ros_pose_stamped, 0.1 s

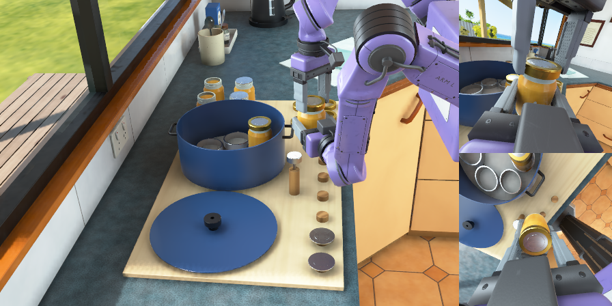R 405 -16 242, -1 1 -100, -75 -66 0, 62. L 409 -23 186, 30 -95 0, -95 -30 0, 65. Base. Camera 481 1163 817, 9 -85 -51, -100 -7 -6
right_pose: {position: {x: 0.4055, y: -0.0164, z: 0.2421}, orientation: {x: -0.912, y: 0.410, z: 0.004, w: 0.001}}
right_gripper: {position: 0.0616}
left_pose: {position: {x: 0.4088, y: -0.0225, z: 0.1860}, orientation: {x: 0.571, y: -0.419, z: 0.570, w: 0.418}}
left_gripper: {position: 0.0648}
base: {forward: 0.0000, left: 0.0000, turn_left: 0.000}

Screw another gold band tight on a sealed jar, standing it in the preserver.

right_pose: {position: {x: 0.4051, y: -0.0165, z: 0.2428}, orientation: {x: -0.910, y: 0.416, z: 0.003, w: 0.001}}
right_gripper: {position: 0.0505}
left_pose: {position: {x: 0.4095, y: -0.0221, z: 0.1860}, orientation: {x: 0.574, y: -0.414, z: 0.574, w: 0.413}}
left_gripper: {position: 0.0938}
